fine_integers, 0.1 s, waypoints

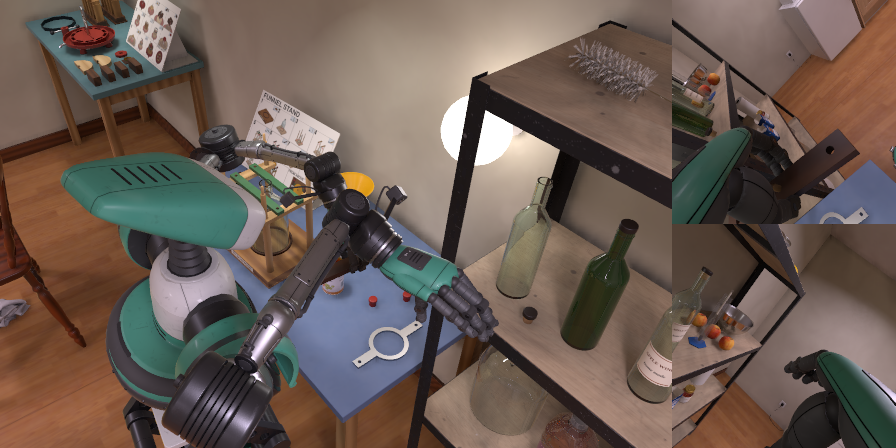R 316 -360 1379, 22 -43 -88, 40 -78 48, 96, tips 15 -12 123, 21 106 124, 4 106 125, -13 107 122, -28 104 102. L 367 31 1131, 10 -2 -99, -6 100 -3, 27, tips 15 -26 124, 23 -69 125, 6 -69 125, -10 -43 56, -22 -42 51. Base. Camera -102 -757 2045, 36 66 -66, 88 -48 1
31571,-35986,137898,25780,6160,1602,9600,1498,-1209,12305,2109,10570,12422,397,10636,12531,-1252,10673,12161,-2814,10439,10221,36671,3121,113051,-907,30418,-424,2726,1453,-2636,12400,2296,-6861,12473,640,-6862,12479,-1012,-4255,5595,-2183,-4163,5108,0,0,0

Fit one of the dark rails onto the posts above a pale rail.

31626,-35794,137986,25748,6172,1556,9600,1492,-1200,12307,2113,10562,12425,393,10631,12533,-1256,10666,12164,-2816,10434,10224,36657,3329,113064,-909,30420,-461,1256,1535,-4053,12057,2224,-6138,12298,559,-6144,12170,-964,-4133,5671,-2114,-4076,5190,1067,7264,303
